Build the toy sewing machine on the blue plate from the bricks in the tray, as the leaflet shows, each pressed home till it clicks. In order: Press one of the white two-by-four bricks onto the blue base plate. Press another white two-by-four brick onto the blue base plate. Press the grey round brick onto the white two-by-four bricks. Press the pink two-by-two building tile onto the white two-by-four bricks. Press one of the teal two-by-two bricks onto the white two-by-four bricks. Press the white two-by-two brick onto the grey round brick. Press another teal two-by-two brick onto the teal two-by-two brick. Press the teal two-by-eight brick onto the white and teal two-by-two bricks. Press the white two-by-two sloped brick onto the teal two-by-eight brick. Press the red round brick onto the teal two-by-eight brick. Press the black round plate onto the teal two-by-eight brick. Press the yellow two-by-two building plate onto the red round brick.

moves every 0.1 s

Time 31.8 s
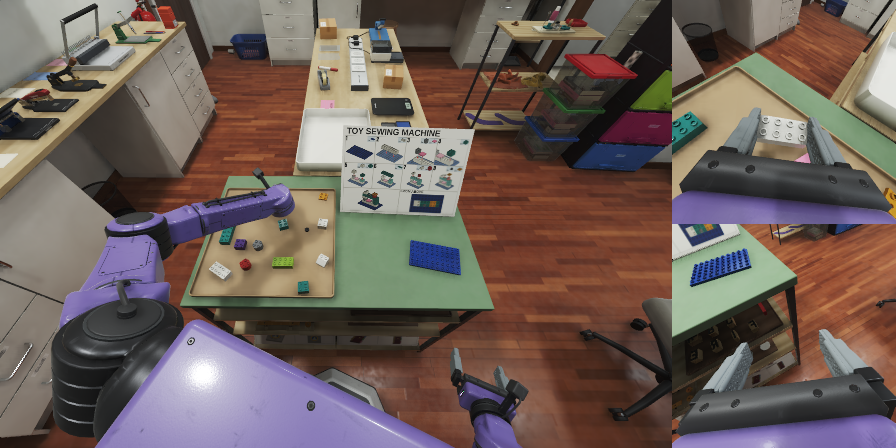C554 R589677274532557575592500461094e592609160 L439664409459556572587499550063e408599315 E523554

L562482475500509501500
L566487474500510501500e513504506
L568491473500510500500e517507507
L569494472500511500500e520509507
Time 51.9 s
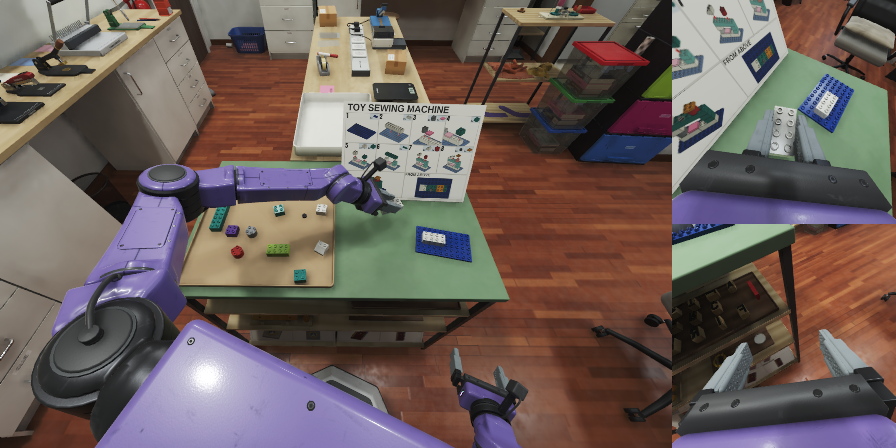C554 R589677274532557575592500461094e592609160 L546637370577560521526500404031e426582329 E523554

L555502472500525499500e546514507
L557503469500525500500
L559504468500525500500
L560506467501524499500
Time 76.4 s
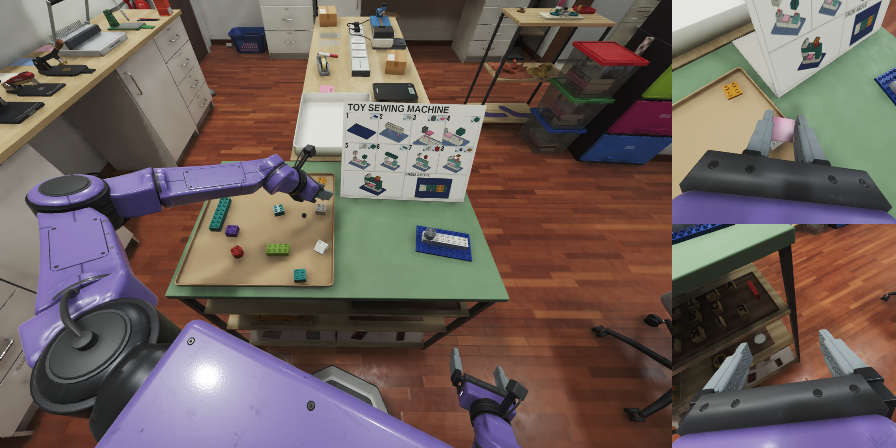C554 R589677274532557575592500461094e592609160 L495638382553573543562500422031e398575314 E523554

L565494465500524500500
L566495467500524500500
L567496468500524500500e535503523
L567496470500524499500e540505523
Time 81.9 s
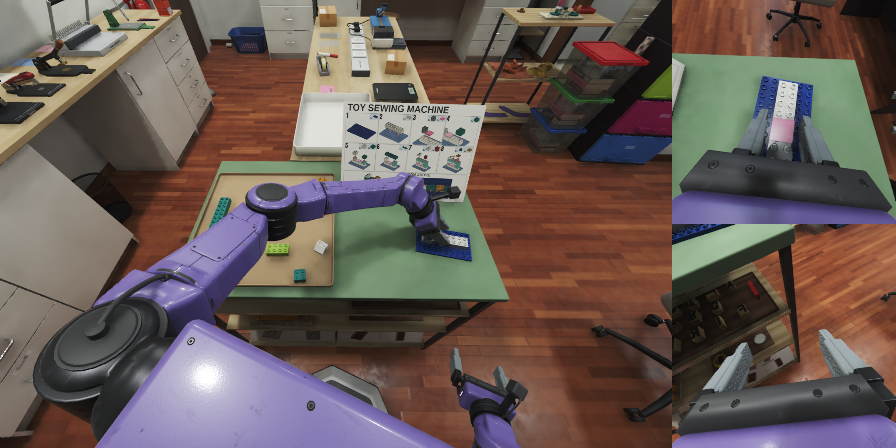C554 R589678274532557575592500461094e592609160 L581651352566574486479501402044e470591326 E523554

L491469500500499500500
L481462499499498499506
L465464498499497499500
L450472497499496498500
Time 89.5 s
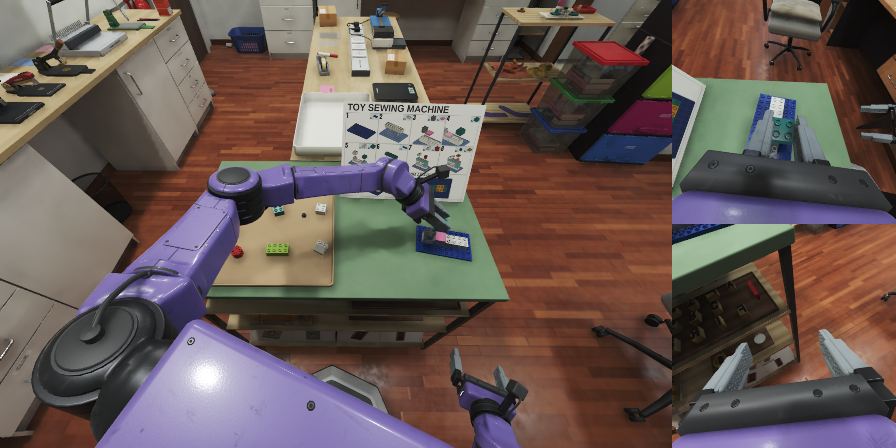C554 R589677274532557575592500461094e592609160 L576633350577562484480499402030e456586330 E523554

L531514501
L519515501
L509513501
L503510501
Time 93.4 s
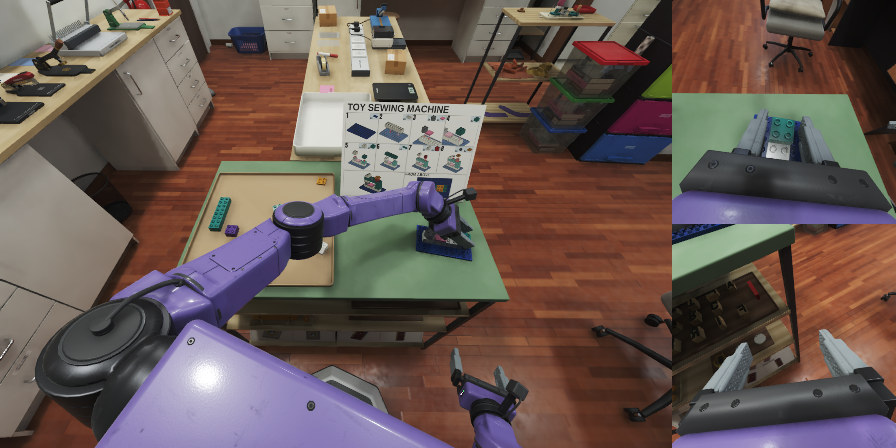C554 R589677274532557575592500461094e592609160 L596649349577561483479500402044e483595318 E523554

L499490501
L496480502500497500500
L485471507500492500500
L469468512500486500500
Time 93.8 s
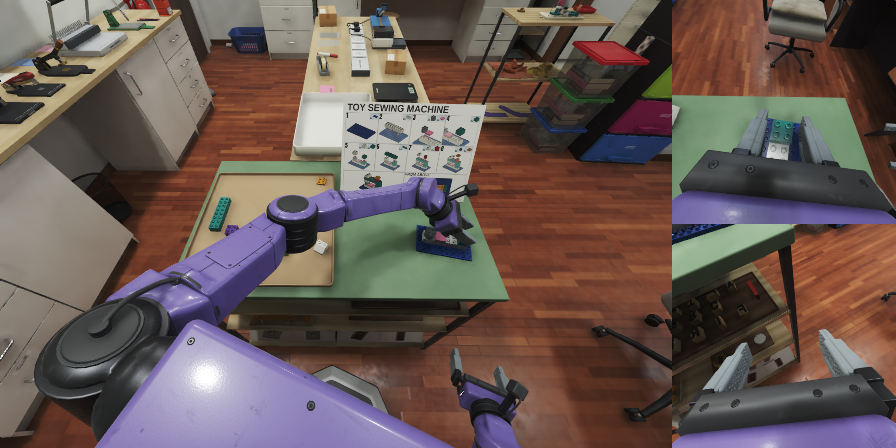C554 R589677274532557575592500461094e591609160 L595644349578561486482500402044e478592321 E523554

L454472517500481500500
L445480519500478499500
L442488519499476499500
L442494519499475499500
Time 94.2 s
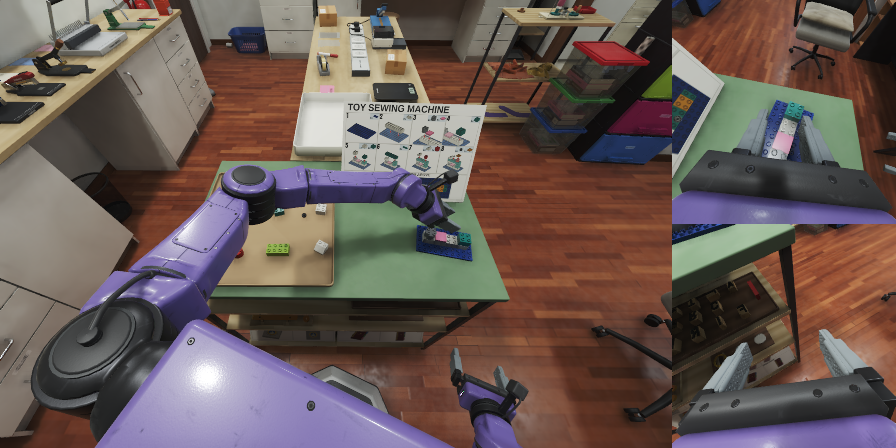C554 R589677274532557575592500461094e592609160 L580637355579561505505501400044e458582331 E523554

L443497518499475499500
L445499517499475498500
L447499518499474498500
L448499519500474498500
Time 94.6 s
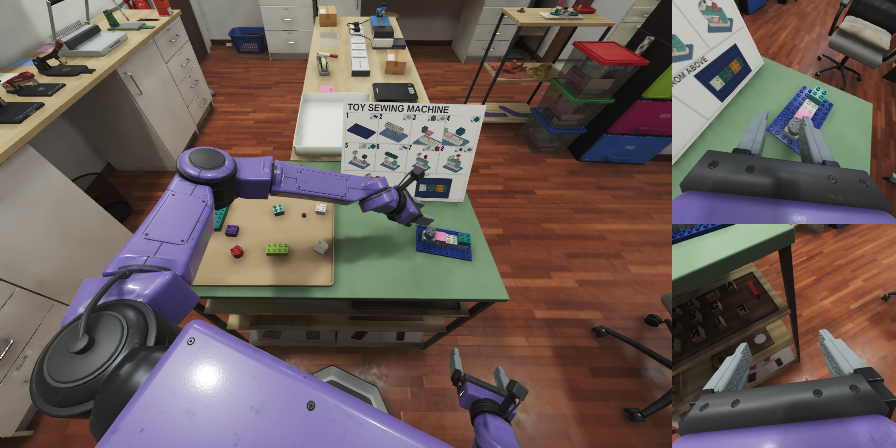C554 R589677274532557576592500461094e592609160 L562636361575561525532500405044e442577332 E523554

L449499520501473499500
L449500521501473499500
L448500520501473499500
L447501520501473499500
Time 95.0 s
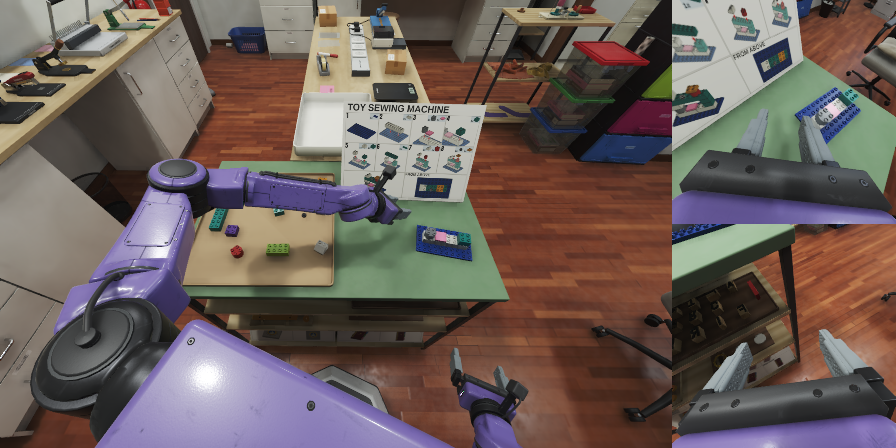C554 R589677274532557575592500461094e592609160 L545636367566560546558500418044e429581330 E523554

L446503520501473500500
L446503520501473500500
L444504520501473500500
L443505519501473500500
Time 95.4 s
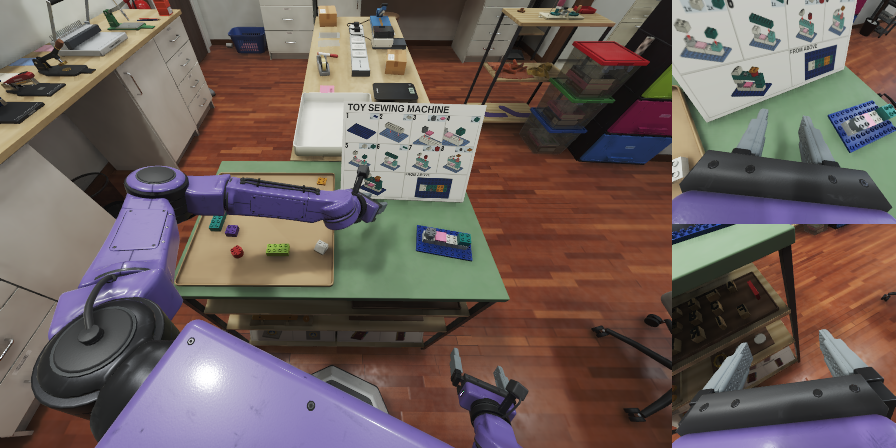C554 R589677274532557575592500461094e592609160 L528636373550559564579500438044e420582327 E523554

L440506520501473500500
L438508520501474500500
L435510520501475501500e477503488
L436512519501476501500
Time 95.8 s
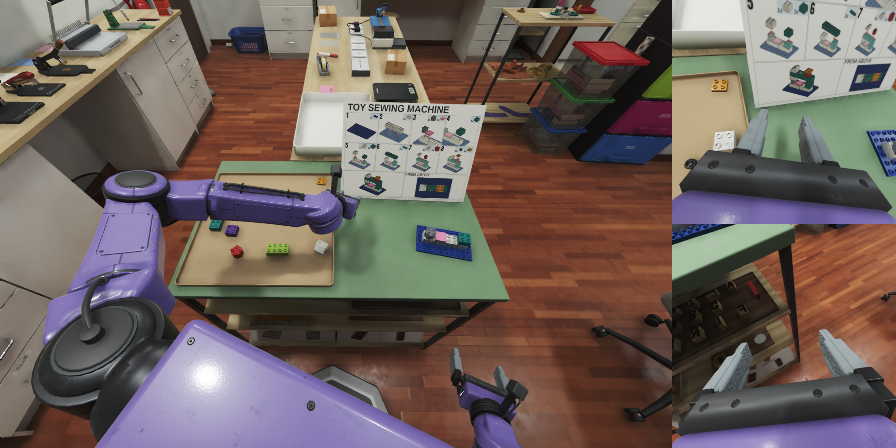C554 R589677274532557575592500461094e592609160 L509638379531558575593499463044e413582324 E523554

L442515517501479501500
L452517514501483500500
L465519510
L478518506500494501500
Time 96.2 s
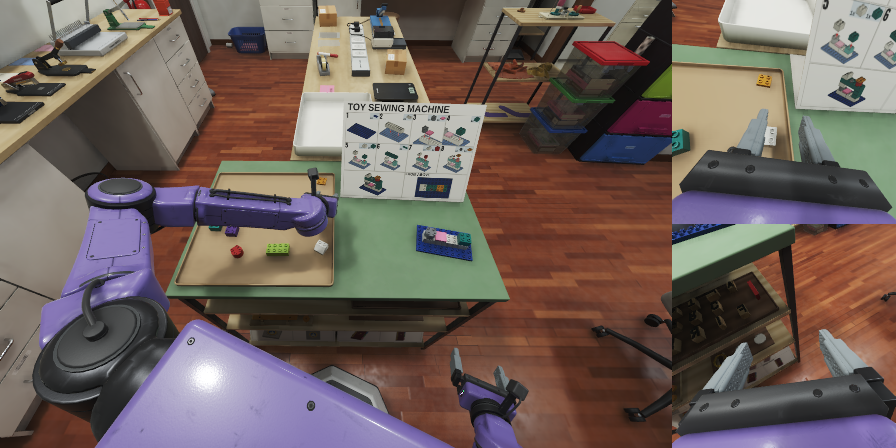C554 R589677274532557575592500461094e592609160 L492643383515557580598500482044e407583320 E523554

L488513503
L495509501
L498505500500500500500
hold
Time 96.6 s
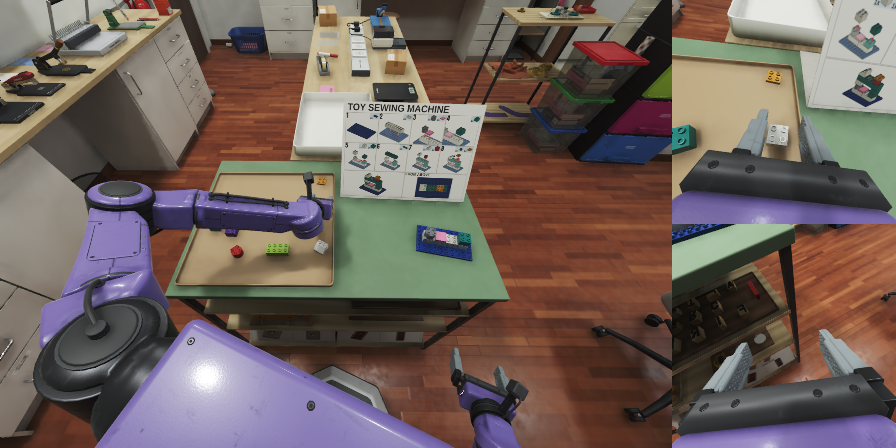C554 R589677274532557575592500461094e592609160 L489647384513558581599500484044e407584320 E523554

L500501500
hold
hold
L499504502500500500506
L498509503500499500500
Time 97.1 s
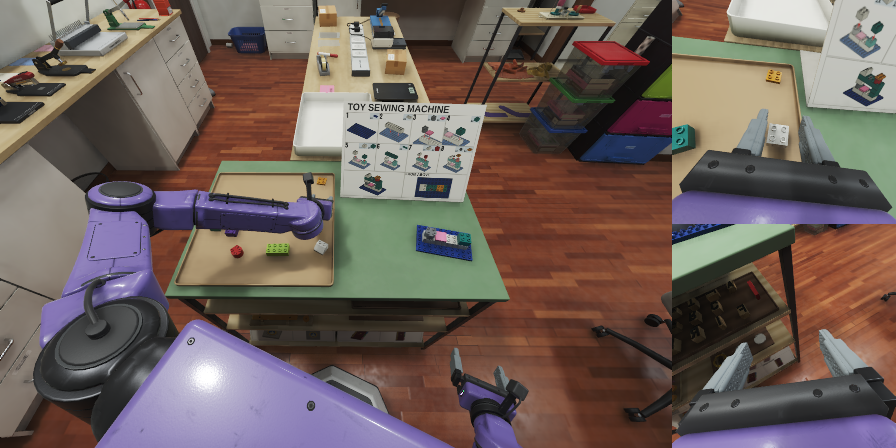C554 R589677274532557575592500461094e592609160 L489648384513558581599500484051e407584320 E523554

L498515503
L498518503
L499519501
L499517501
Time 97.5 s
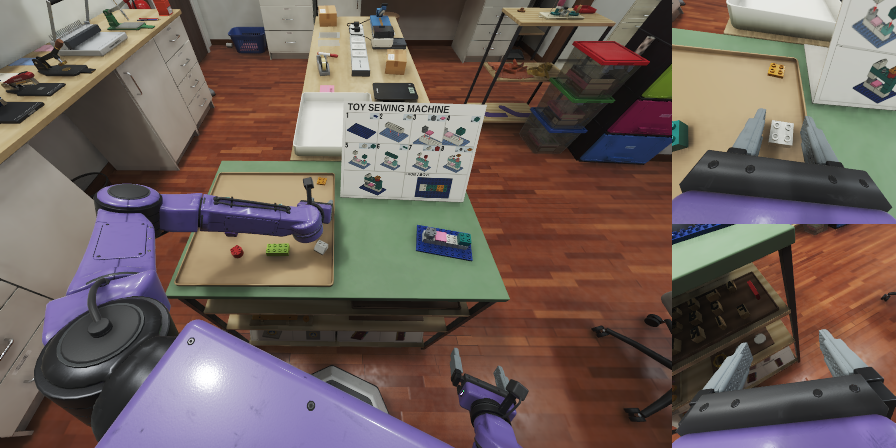C554 R589677274532557575592500461094e592609160 L489653385513558581599500484050e408586320 E523554

L500512500
L500508500
L500505500
hold
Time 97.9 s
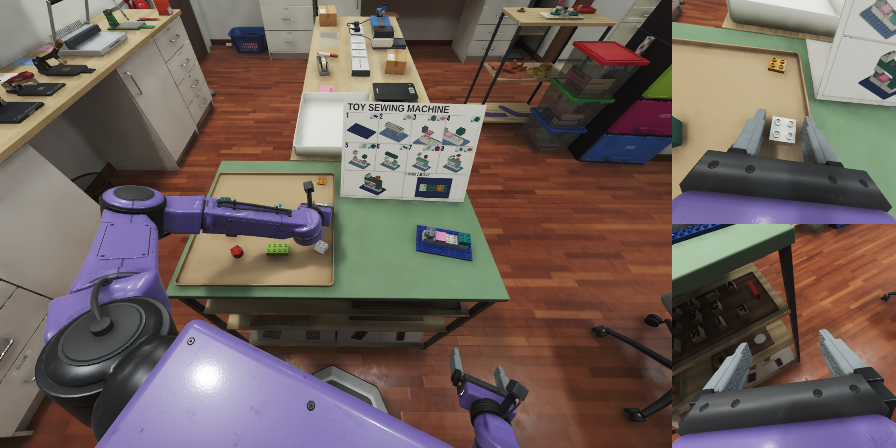C554 R589677274532557575592500461094e592609160 L489656385513558581599500484050e409587321 E523554

hold
L500500500500500500460
L500500500500500500460
L500499500500500500460
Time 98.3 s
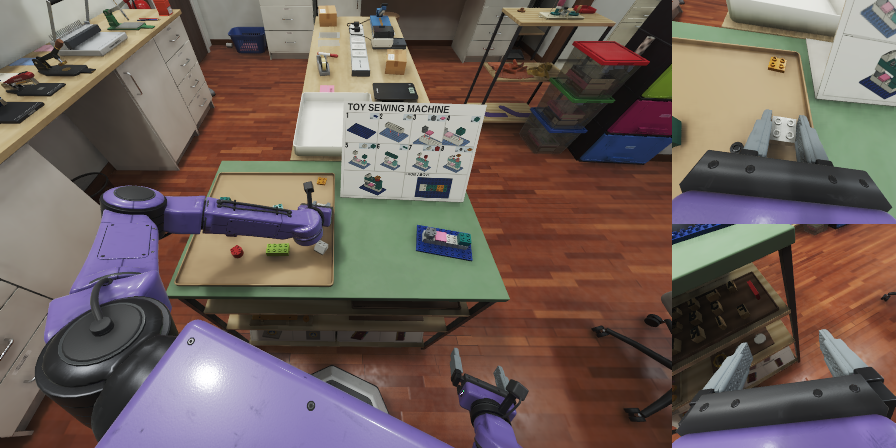C554 R589677274532557575592500461094e592609160 L489656385513558581599500484034e409587321 E523554

L500499500500500500490
L500499500500500500490
L500500500500500500490
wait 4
L500500500500500500510
L500500500500500500507
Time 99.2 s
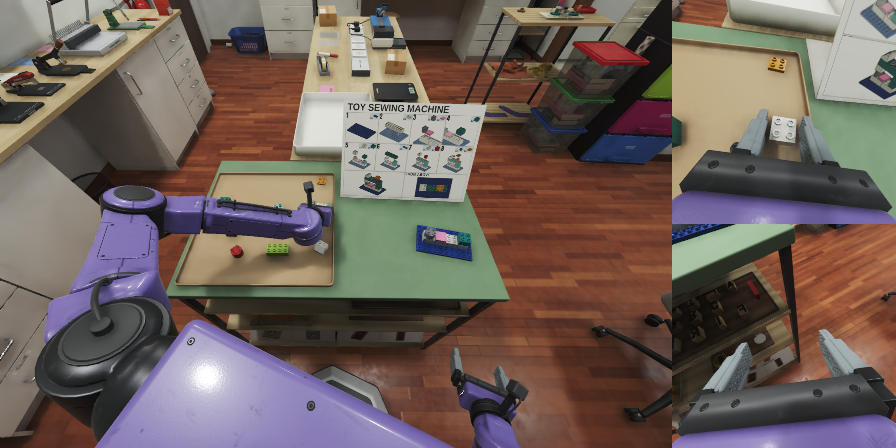C554 R589677274532557575592500461094e592609160 L489656385513558581599500484044e409587321 E523554

hold
hold
L500499499
L500497498
hold
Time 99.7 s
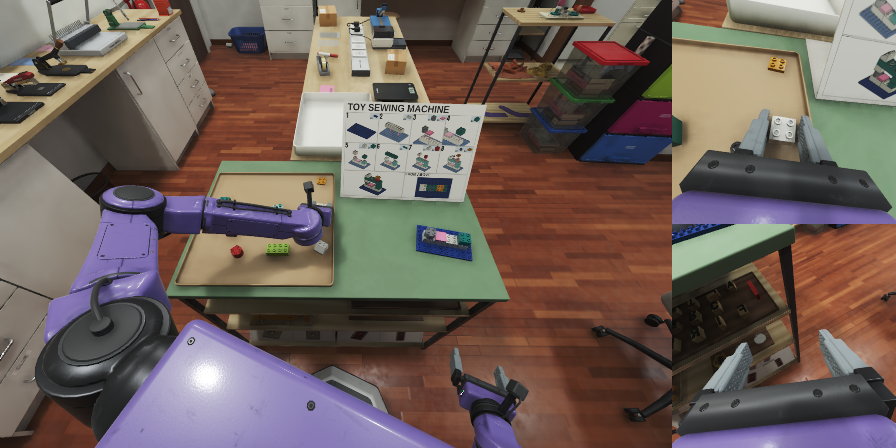C554 R589677274532557575592500461094e592609160 L489656385513558581599500484041e409587320 E523554

hold
hold
L500500500500500500460
hold
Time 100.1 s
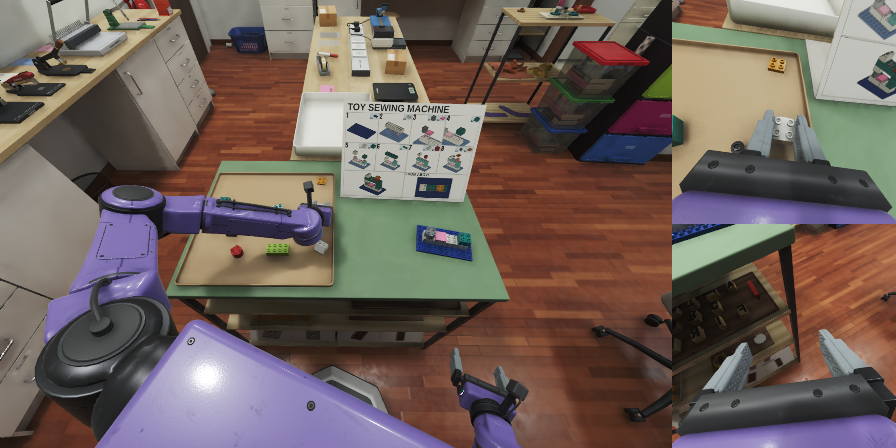C554 R589677274532557575592500461094e592609160 L489656385513558581599500484030e409587320 E523554

hold
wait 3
L500490500
L502480499
L508468497
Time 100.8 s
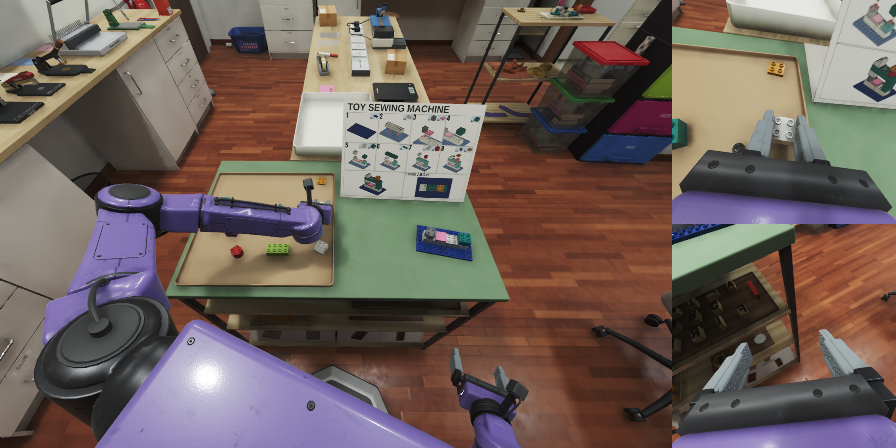C554 R589677274532557575592500461094e592609160 L489652385513558581599500484031e408586320 E523554

L518462493
L534463489e516493511
L548469484500501500500
L558477480
